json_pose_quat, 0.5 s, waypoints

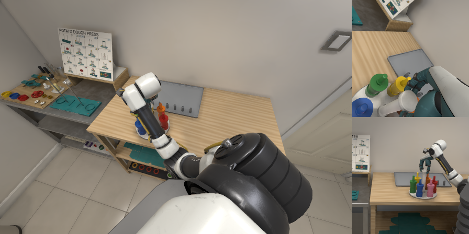R 482 -290 172, 1 1 -100, 87 -49 0, 33, tips 13 19 124, 24 68 126, 6 68 125, -10 41 57, -22 41 52. Base. Head -44 50. Camera 52 -58 648, 45 -45 -77, -70 -72 1
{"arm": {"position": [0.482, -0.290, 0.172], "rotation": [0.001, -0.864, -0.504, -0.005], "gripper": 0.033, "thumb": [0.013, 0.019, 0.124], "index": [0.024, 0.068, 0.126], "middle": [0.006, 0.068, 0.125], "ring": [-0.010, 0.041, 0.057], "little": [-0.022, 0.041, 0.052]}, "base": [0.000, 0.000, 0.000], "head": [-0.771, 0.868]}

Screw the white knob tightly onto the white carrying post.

{"arm": {"position": [0.482, -0.287, 0.172], "rotation": [-0.002, -0.997, -0.083, 0.001], "gripper": 0.018, "thumb": [0.014, 0.022, 0.123], "index": [0.024, 0.066, 0.125], "middle": [0.006, 0.066, 0.124], "ring": [-0.010, 0.042, 0.057], "little": [-0.022, 0.042, 0.050]}}
